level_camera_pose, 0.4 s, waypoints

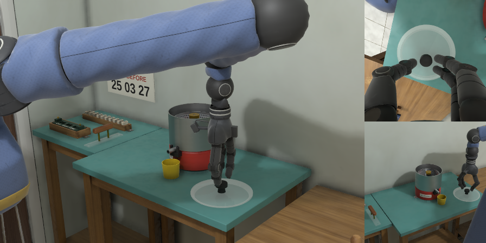R 93 617 1341, 0 100 -1, 35 1 94, 39, tips 0 -32 176, 15 30 178, -15 30 178. Camera 684, -1 32 95, 100 3 0
R523654585500600499535501594039t500500500i500500500m500500500

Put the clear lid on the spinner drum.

R523660585500600499535501594037t500501500i500498500m500499500
